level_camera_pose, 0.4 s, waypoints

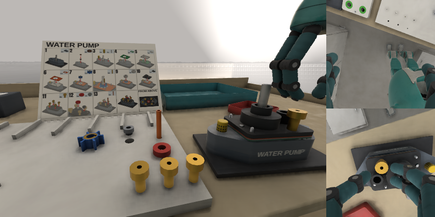R 244 44 234, 1 100 -1, -100 1 1, 29, tips 0 -24 145, 12 23 146, -12 22 146. L -355 -210 -18, 0 100 0, 88 0 48, 126, tips 0 75 145, 12 -74 147, -12 -74 147. Base. Head -29 18. Camera 188, 0 31 95, 100 0 0
R561511309501600499400501501029t500500500i500500500m500500500 L411448246500600500588500548126t500500500i500500500m500500500 B500500500 E500500

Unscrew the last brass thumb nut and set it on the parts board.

R561519309500600499400500501029m500499500 L411448245 E501499
